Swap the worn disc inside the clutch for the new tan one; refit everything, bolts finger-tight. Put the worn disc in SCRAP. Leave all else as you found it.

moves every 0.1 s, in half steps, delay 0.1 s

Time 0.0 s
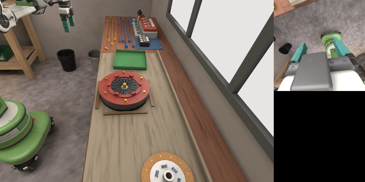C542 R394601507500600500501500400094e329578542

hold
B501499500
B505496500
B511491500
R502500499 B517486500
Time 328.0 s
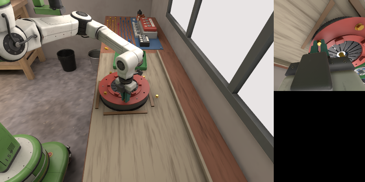C542 R493646393500600500435500576013e433570448

R500500500500612500500e501492502
R500500500500612500500
R500500500500614500500e496506501
R500500500500590500510
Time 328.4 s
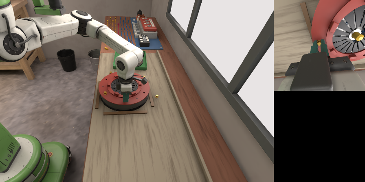C542 R493646393500600500510500599013e434569448

R500500500500546500500
hold
hold
hold
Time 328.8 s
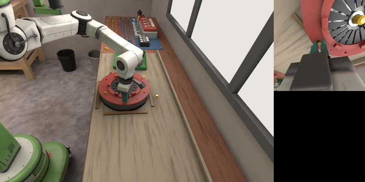C542 R493646393500600500530500595023e434569448

hold
R499498498500476500500
R499498498500432500500
R500500500500400500500
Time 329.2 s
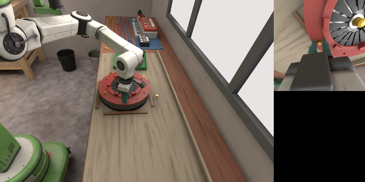C542 R493646393500600500499500600023e433571448

R500500500500390500500e492524499
R500500500500388500500
R500498500500388500500
R500500500500388500500
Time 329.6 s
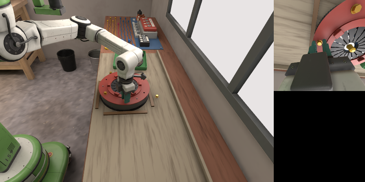C542 R493646393500600500427500569023e431576447

R500500500500388500500e492526496
R500500500500388500500
R500498500500390500500
R499498498500390500500
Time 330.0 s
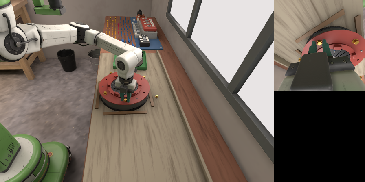C542 R493646393500600499400500496023e429583446

R499500498500388500500
R500500500501388502500e494532490
R500500500501388502500
R500500500500388500500
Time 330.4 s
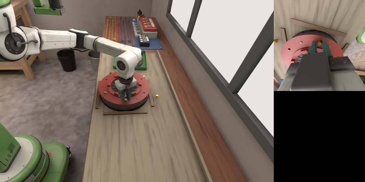C542 R493646393500600500427500432023e428590444

R500500500500388500500
R500498500500388500500e494532487
R499500498500388500500e500506497
R500498500500388500500e500504497
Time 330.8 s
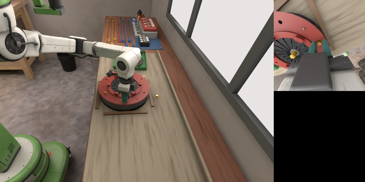C542 R493646393500600500499500400023e426596441

R500498500500388500500e502500499
R500500500500388500500e500506497
R500500500500390500500e501498502
R499500498500390500500e501496502
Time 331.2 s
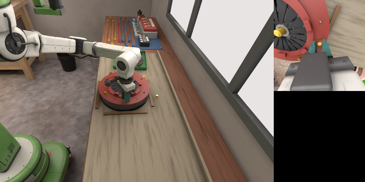C542 R493646393500600500571500430023e426597441

R499500498500388500500e501496502
R500500500500388500500e499502498
R500498500500388500500e499502498
R500498500500412500500
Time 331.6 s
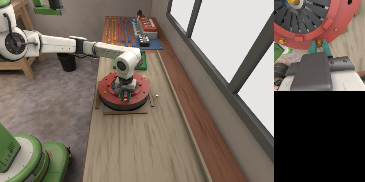C542 R493646393500600500600500502023e426597441

R500500500500454500500
hold
hold
hold
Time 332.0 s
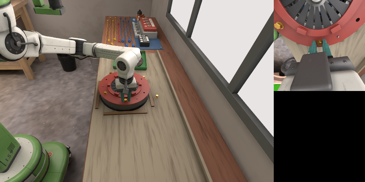C542 R493646393500600500597500522023e426598440

R500498500500500500485
hold
hold
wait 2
R500500500
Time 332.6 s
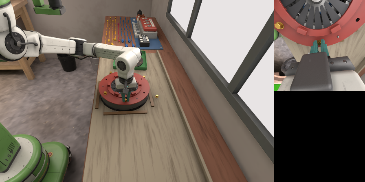C542 R493646393500600500597500522013e426598440

R500500500500524500500e502486509
R500500500500568500500
R500500500500600500500e507460518
R500500500500610500500
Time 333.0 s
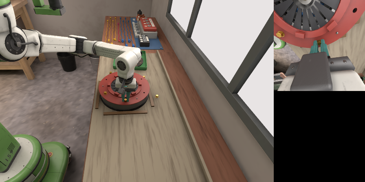C542 R493646393500600500598500482013e427593443

R500500500500610500500
R500500500500610500500e509462514
R500500500500612500500
R500500500500612500500e509462511
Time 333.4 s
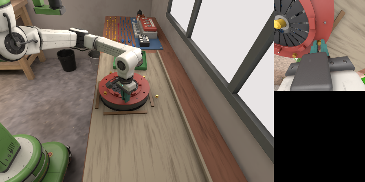C542 R493646393500600500555500417013e429585445

R500500500500612500500
R500500500500612500500
R500500500500612500500e511466507
R500500500500610500500
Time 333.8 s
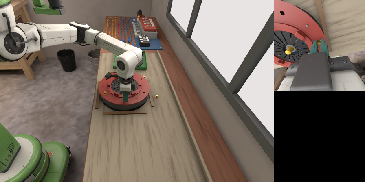C542 R493646393500600500478500402013e431579447

R500500500502610499500
R500500500502612499500e508470504
R500500500500612500500
R500500500500612500500
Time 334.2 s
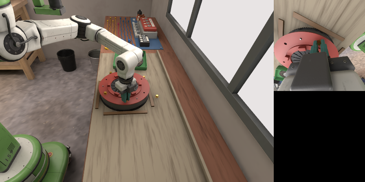C542 R493646393500600500410500456013e432573448

R500500500500612500500e507476502
R500500500500612500500e504486502
R500500500500610500500e500502500
R500500500500610500500
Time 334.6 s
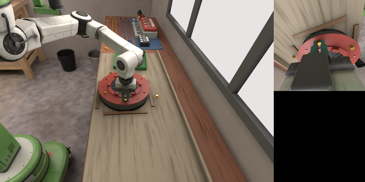C542 R493646393500600500406500534013e433570448

R500500500500612500500
R500500500500612500500e496506501
R500500500500612500500
R500500500500612500500
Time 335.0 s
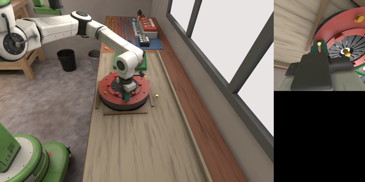C542 R493646393500600500460500591013e433570448

R500500500500612500500e501494502
R500500500500610500500
R500500500500586500510
R500500500500546500500
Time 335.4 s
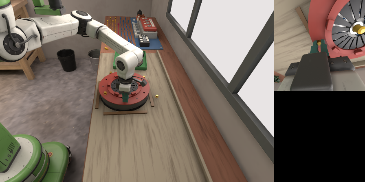C542 R493646393500600500522500598013e434568448

hold
hold
hold
hold
R500500500500476500500
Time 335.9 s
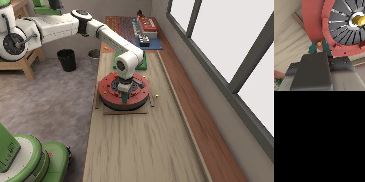C542 R493646393500600500528500596023e434568448

R500500500500434500500
R500498500500404500500
R499498498500392500500
R499500498500392500500
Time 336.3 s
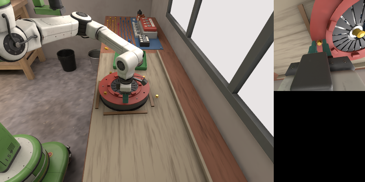C542 R493646393500600500479500598023e433572448

R499500498500392500500
R500500500500390500500e493520498
R500500500500390500500
R500500500500390500500
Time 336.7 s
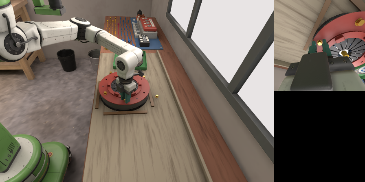C542 R493646393500600500416500554023e431578447

R500500500500392500500
R500500500500392500500
R500498500500392500500
R500498500501390502500e495530491
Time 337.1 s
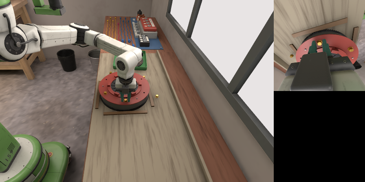C542 R493646393500600499405500470023e428585445

R500500500501390502500
R500500500500392500500
R499500498500392500500
R500500500500414500500e494526490
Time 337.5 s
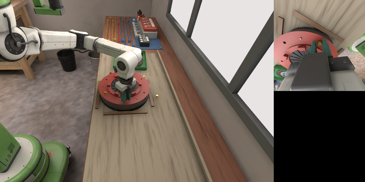C542 R493646393500600500446500416023e427593443

R500500500500456500500
hold
hold
hold
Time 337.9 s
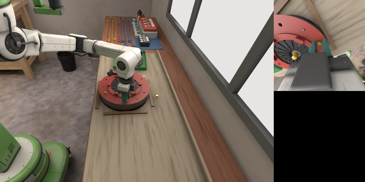C542 R493646393500600500472500404023e426594442

R499500498500500500484
hold
hold
hold
hold
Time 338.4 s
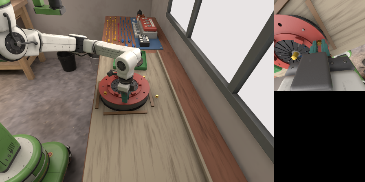C542 R493646393500600500472500404013e426594442

hold
R500498500500522500500
R500498500500562500500
R500498500500590500500
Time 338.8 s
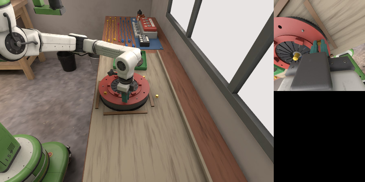C542 R493646393500600500454500411013e427592443

R500498500500600500500
R500498500500602500500e510462512
R500498500500602500500
R500498500500602500500
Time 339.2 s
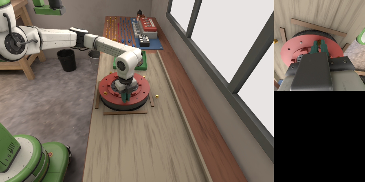C542 R493646393500600500404500473013e429585445

R500500500500602500500
R500500500500602500500e511466507
R500500500502602499500
R500500500502602499500
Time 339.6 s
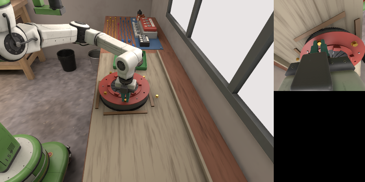C542 R493647393500600500410500544013e431579447

R499500498500602500500
R500500500500600500500
R500498500500600500500e510470502
R500498500500588500500
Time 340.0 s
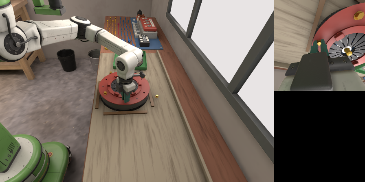C542 R493647393500600500462500592013e432573447

R500498500500562500500
R500498500500542500500
R500498500500534500500
R500498500500526500500
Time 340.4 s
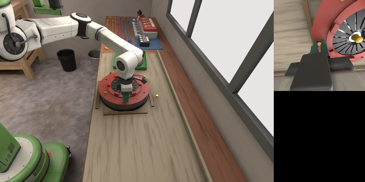C542 R493647393500600500489500599013e433571448

R500498500500514500500
hold
hold
R500498500500502500511
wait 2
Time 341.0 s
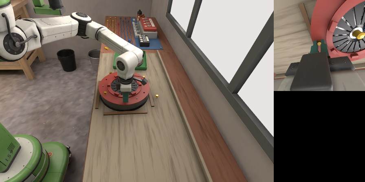C542 R493647393500600500495500600013e433571448

hold
hold
R499500498
R499500498500498500500
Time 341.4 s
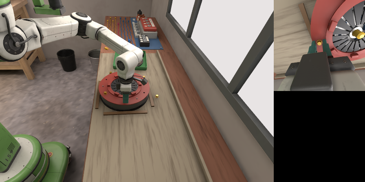C542 R493646393500600500495500600024e433571448

R499494498500480500500
R500486500500456500500
R501482502500426500500e497504500
R505484503500406500500e497508500
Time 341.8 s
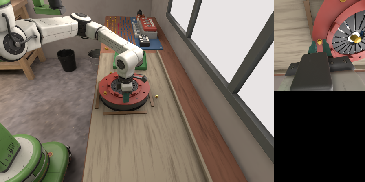C542 R493644393500600500458500591024e432571448

R509484505500396500500e499510498
R515484508500394500500e500514497
R527488514500394500500e508514494
R535494517500394500500e514514491
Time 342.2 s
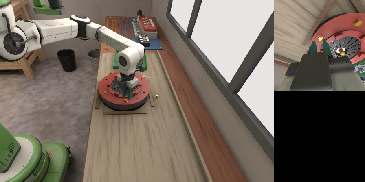C542 R496641395500600500411500545024e433574447

R545496522500392500500
R550498526500394500500
R554500527500394500500
R556500526500394500500e530510483
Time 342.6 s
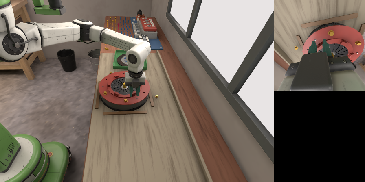C542 R508641401500600499408500461024e437578444

R559498529500394500500
R559498529500394500500
R557500530502394499500
R559500529502394499500e536502478
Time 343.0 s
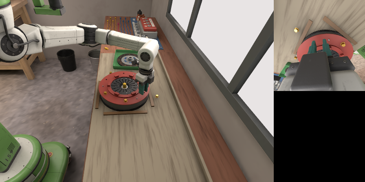C542 R520641407500600500461500408024e443580440

R559500529500394500500
R559498529500394500500
R556500529502394499500
R553500526502394499500e539498472
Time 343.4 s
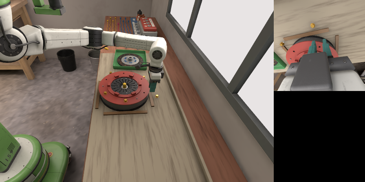C542 R532641413500600500536500407024e451581434

R541512521500394500500e529502476
R528522515500394500500e519512479
R519530510502394499500e511520483
R514532507502394499500e508520485
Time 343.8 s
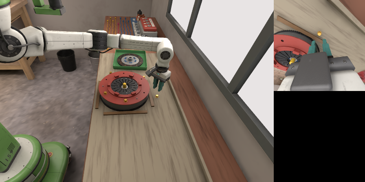C542 R538645416500600500586500449024e456583430

R508536504502394499500e506524485
R503536503500396500500e500526487
R500532500500414500500e497524490
R499524498500438500500e496518493
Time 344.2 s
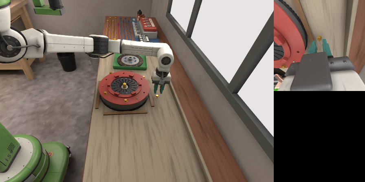C542 R539652416500600500598500518024e457588427

R499520498502466499500e498514494
R500516500e497508497
hold
hold
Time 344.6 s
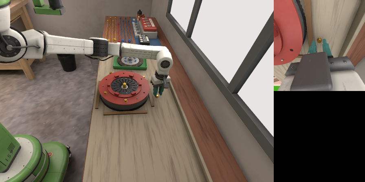C542 R539656416500600500595500533024e457590426

hold
R500500500
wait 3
R498506501
R498512501
R498516501
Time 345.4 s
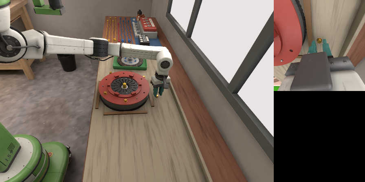C542 R539657416500600500595500532024e457590426

R499514498
hold
hold
R500498500500500500484
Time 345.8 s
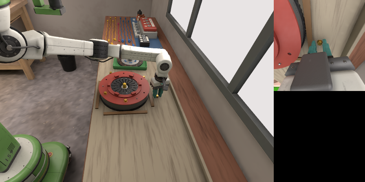C542 R539659416500600500595500532024e457591425

hold
hold
hold
hold
hold
